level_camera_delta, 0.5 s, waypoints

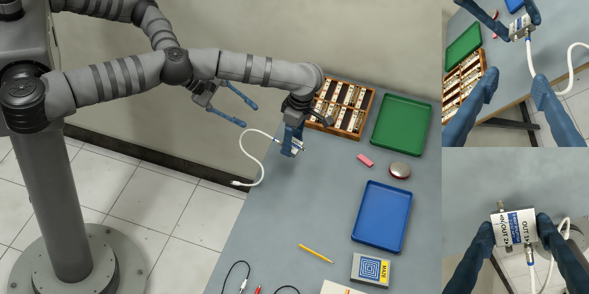R 230 1317 1218, -3 100 2, -51 0 -86, 54. L 102 1276 1293, 83 53 -18, -54 67 -52, 43. Camera 2241, 2 74 67, 100 -2 0

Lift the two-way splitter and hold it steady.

R500499500500506501490 L550520447504498499497
